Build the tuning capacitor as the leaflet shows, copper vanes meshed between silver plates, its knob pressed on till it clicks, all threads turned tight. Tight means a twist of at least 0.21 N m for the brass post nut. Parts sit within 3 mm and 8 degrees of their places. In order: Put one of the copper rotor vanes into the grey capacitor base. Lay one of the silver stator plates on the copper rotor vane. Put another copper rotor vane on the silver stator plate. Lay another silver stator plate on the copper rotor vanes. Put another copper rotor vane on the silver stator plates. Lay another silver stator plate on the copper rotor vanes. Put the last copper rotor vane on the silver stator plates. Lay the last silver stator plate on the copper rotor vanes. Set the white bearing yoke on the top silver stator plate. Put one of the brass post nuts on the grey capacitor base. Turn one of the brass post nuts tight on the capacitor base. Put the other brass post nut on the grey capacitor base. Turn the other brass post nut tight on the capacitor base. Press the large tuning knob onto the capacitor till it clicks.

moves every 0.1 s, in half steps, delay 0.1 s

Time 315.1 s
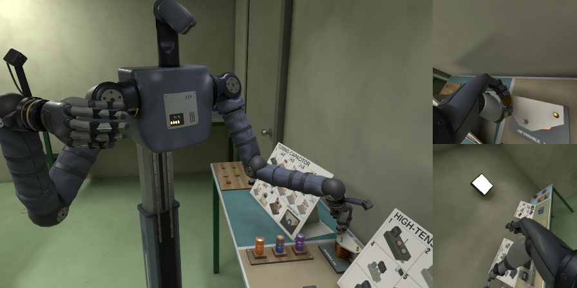C518 R456527380594504533533501406096t515488623i521606624m504606625r487607622l472604602e390599418 L614657477499600500433500425021t515471624i523435625m506436624r490460560l479460555e539612515

L502500500500614500500t499486496r500499498l500500498
L502500500498612500500e525486628
L502500500498606500500t500490497i500504499r500499499l500499499
L502498500498568500500t501497500i500501500m500501500r499500500l500500501
L500498500498520500500t501501500i500499500m500499500r500501501
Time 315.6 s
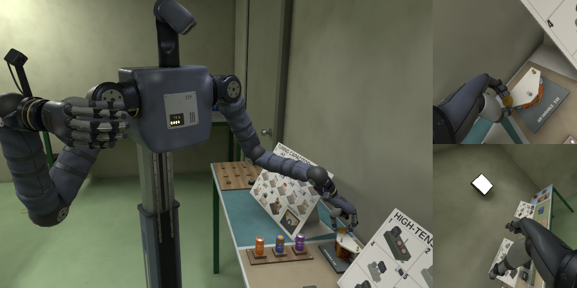C518 R456527381594504533533501406096t515488623i521606624m504606625r487607622l472604602e390599418 L614657478500600501403500523021t515471624i523435625m507436625r490458557l479459552e543611548

L500500498498462500500t500502500i499498500m500498500
L500500498500414500500t500502500i500498500m500497500
L500500496500394500500
L500498496502390500500e487504378
L498500498502388500500e515484390
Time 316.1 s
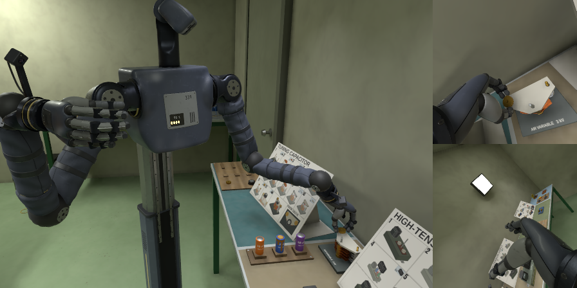C518 R456527380594504533533501406096t515488623i521606624m504606625r487607622l472604602e390599418 L614657478499600499406499467028t515475624i523432625m507433625r490459558l478460553e538614535

L500500500502388500500t500496500i500503500m500503501r500500508l500501507
L502500502502388500500t500495499i500501500m500501500r500500507l500501506e531460392
L500498500502396500500t501491498i500503499m500502499r500500504l501500503
L500496500502434500500t502486497i500504499m500504498r500500497l501499498
L500498500502482500500t502485496i500505499r500500497
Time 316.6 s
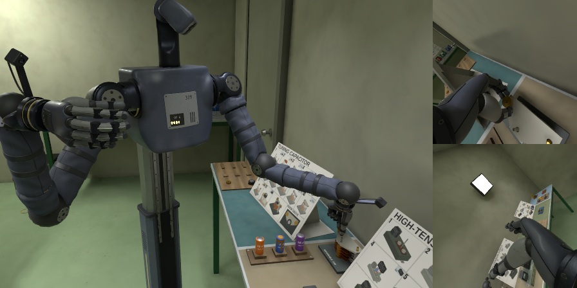C518 R456527380594504533533502406096t515488623i521606624m504606625r487607622l472604602e390599418 L614657477500600499475499403023t514472624i523434625m506435624r490460565l479461558e545606506

L502498504500540500500i499506499m499505499r500500497l501500498
L502498506500586500500t503487496m499506498r500500497l500500498
L502498504500608500500l500500498
L502500502500612500500t501486497m500504499r500500497l500500498e487530622
L502500502498612500500t499486496r500499497l500499498
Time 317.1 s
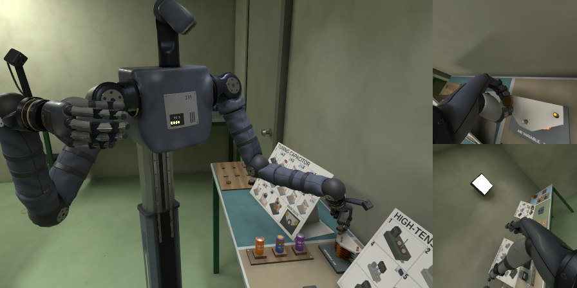C518 R456527380594504533533501406096t515488623i521606624m504606625r487607622l472604602e390599418 L614657477499600500433500426020t516471624i523435625m506437624r491460560l479460555e541611517

L502500502498612500500
L502500502500614500500e527478628
L502500500500606498500t499490498i500504499m500502499l500500499
L502498500498568500500t500497500i500501500m500501500
L502498500498526500500t500501500i500499500m500499500l500500501
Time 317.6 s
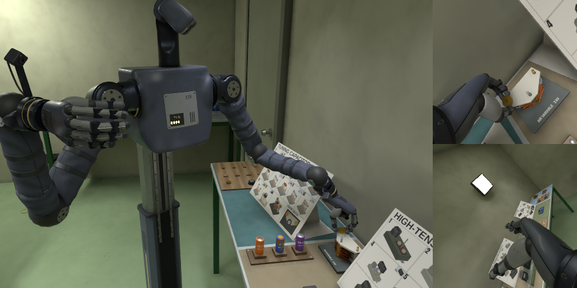C518 R456527380594504533533501406096t515488623i521606624m504606625r487607622l472604602e390599418 L614657478500600501403500524021t516471624i524435625m506436625r491459557l478459552e545609549

L502500500498506500500t500502500i500498500m500498500r500500501l500500501
Lt499503500i500497500m500497500
Lm500497500
Li500499500
Lr500500502l500500502
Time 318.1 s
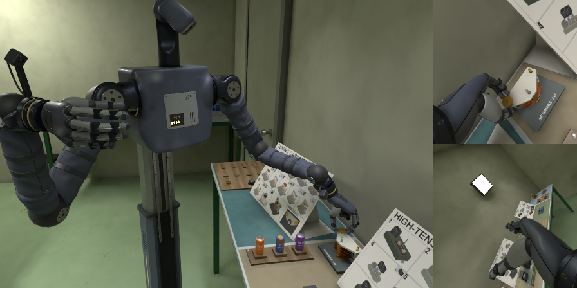C518 R456527380594504533533502406096t515488623i521606624m504606625r487607622l472604602e390599418 L614656477500600500404500529028t516475625i524432625m506433625r491459558l478459553e547608553

Lm500499501r500502503
L498500500500476500500i500499500m501498501r500502503
L498500500500432500500r500502503l500500502
L500500498500400500500r500500502e467532394
L500498496502390500500r499499504l501501504
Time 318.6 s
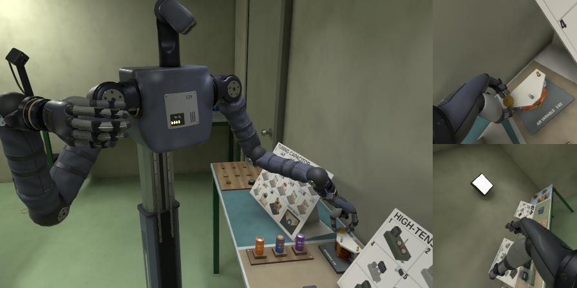C518 R456527381594504533533501406096t515488623i521606624m504606625r487607622l472604602e390599418 L614657478499600499400499497030t516475625i524431625m506431626r491461562l478459556e543611546

L500498498502390500500
L498498498502390500500r500500502l501501502
L500498500502388500500t499495500i500505500m500505500r500499501l500501501
L500498500502388500500
L498498498502412500500t500497499i500500499m500501499
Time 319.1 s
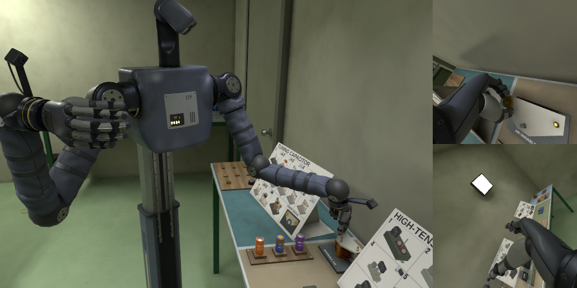C518 R456527380594504533533501406096t515488623i521606624m504606625r487607622l472604602e390599418 L614657478500600499452499413027t514475625i524433625m507433626r490460566l479461559e541610514

L500498498502456500500t502492498i500500499m500501499r500500499l500500499
L500500502502512500500t501497499i500501500m500501500r500501500l501500500e500506514
L502500504500566500500t501496499i500501500
L502498504500600500500t501491498i499503500m500505499r500499498l500500498
L498500502500610500500t500484496i499505499m499507497r500500497l500500497e477538616
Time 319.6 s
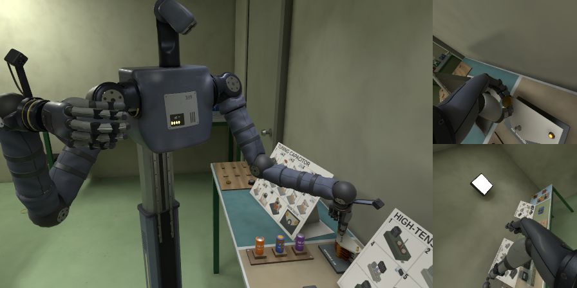C518 R456527380594504533533502406096t515488623i521606624m504606625r487607622l472604602e390599418 L614657477500600500450500414023t516473624i524435625m507435626r490460566l479461559e543608508

L498500502500612500500r500500497l501500497
L500500504500612500500t498485496i500505499r500500497l501499497
L500500504498612500500t497486496m500506498r500500497e517490630
L500500504498614500500t497487496r500500497l500500498
L500500504500588500500t498493498i499502499m500503499r500500499
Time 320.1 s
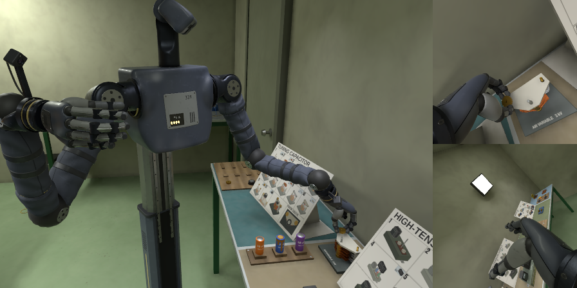C518 R456527380594504533533502406096t515488623i521606624m504606625r487607622l472604602e390599418 L614657477500600500401500488020t517471624i524436625m506435625r490460561l479460555e542612540

L502500504500544500500t500501500i499500500m500501500r500500502l500500501
L502500502498490500500t500502500i500499500m500499500r500500502
L502500502500436500500t499503500i500498500m500497500
L500500500500402500500t499502500i500497500e467530396
L500498498500390498500i500498500
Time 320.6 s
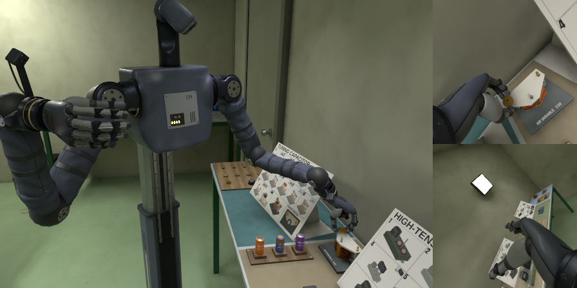C518 R456527381594504533533501406096t515488623i521606624m504606625r487607622l472604602e390599418 L614657478499600500400499497026t517474624i524434625m506433625r490460562l479460555e543611546

L500498498502388498500
L500498498502388500500
L500498498500390500500t498498500m500501500r500500504l500501504e519468382
L500500500500390500500t498493499i500502500m500503499r500499503l500501503
L500498500502414500500t499488497i499504499m500505498r500499500l500499500
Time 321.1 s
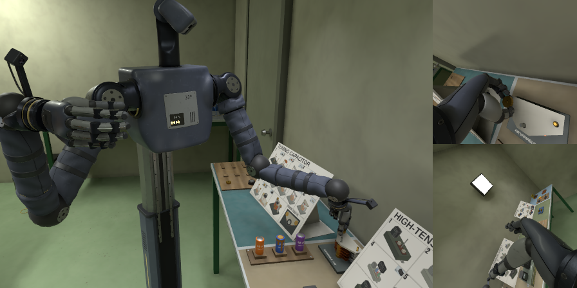C518 R456527380594504533533502406096t515488623i521606624m504606625r487607622l472604602e390599418 L614657478500600499452499412028t516475625i524432625m506432625r490460564l479461558e541610514

L500498500502456500500t501485496i499506499m500506498r500500497l501499497
L502498502502512500500r500500497
L502498504500566500500t503487497i500505499m500505499r500500497l501499498
L502498504498600500500i500506499r500500497l500500498
L502498504500612500500t501487497l500500498e479540620
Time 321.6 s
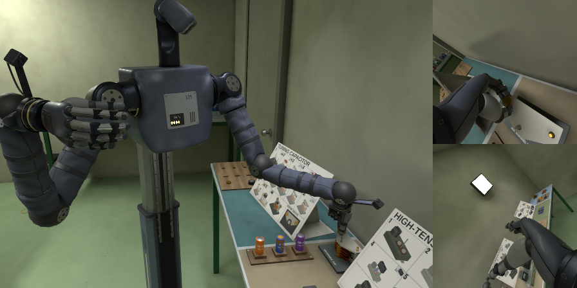C518 R456527380594504533533502406096t515488623i521606624m504606625r487607622l472604602e390599418 L614657477500600500459500409021t515471624i523435625m506436624r491460561l479460555e543608508

L502500502500614500500r499500497l500500498
L502500500500614500500l500499498
L502500500500614500500t499488497i499503499m500503499r500499498e517492630
L500500500498614500500t498489497m500502499l500499499
L500498500498590500500t499494499i500501500m500501500
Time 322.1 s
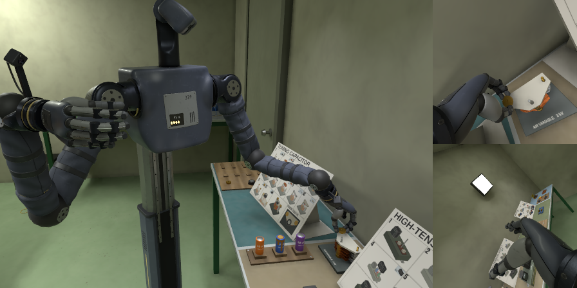C518 R456527380594504533533501406096t515488623i521606624m504606625r487607622l472604602e390599418 L614657478499600501400499498021t516472624i524435625m506437624r490459557l479459552e541613539

L500498500498548500500t501500500i500501500m500501500r500501501l500501501
L500500500498492500500t500502500i500499500m500499500l500501501
L500500498500436498500t500503500i500498500m500497500
L498500498500402500500i500497500m500496500e465528396
L498498496500392500500
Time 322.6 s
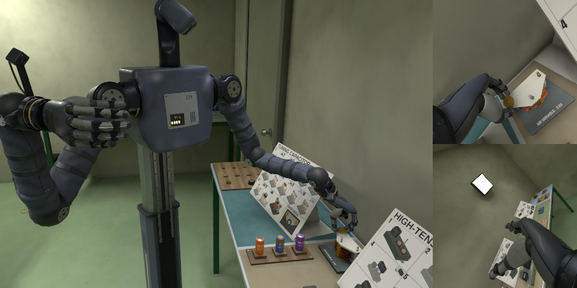C518 R457527381594504533533501406096t515488623i521606624m504606625r487607622l472604602e390599418 L615657478499600500400499506025t516475625i524434625m506435625r490460558l478460553e542612545

L500498498502390500500
L500500498502390500500m500499500r500500502l500500502
L500500500502390500500t499497500i500501500r500500508l501501507e521468382
L498500500502390500500t499492499i499503500m500502500r500500506l501501506
L498498498502414500500t500487497i499506499m500505499r499499501l501500501
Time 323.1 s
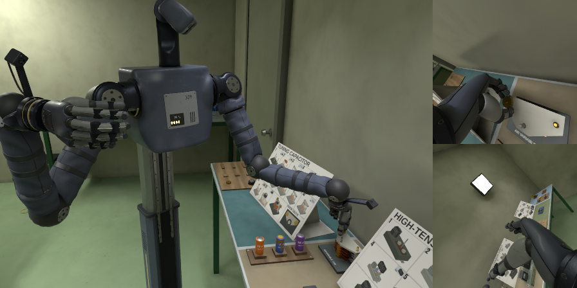C518 R456527380594504533533502406096t515488623i521606624m504606625r487607622l472604602e390599418 L614657478500600499452499412028t515475625i524432625m506432625r491460563l479460557e541610513

L500498498502458500500t502484496i499506498m500506498r500500497
L502498504502512500500r500500497
L502498504500566500500t502487497i499507499m500505499r500500497l500500498
L502498504498600500500i499506499r500500497l500500498
L502498504500612500500l500500498e477540618
